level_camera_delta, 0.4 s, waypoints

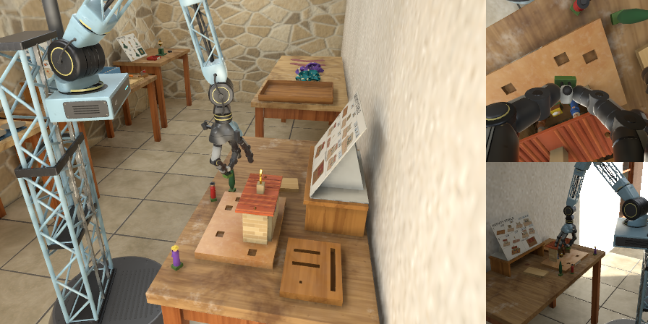R -65 588 1149, 3 100 4, 65 -5 76, 11, tips 0 -19 175, 30 95 176, 0 15 178, -30 95 176. Camera 789, -1 45 90, 100 2 0

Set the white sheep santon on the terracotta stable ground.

R499592501501451499489t500508497m500486494r500500500
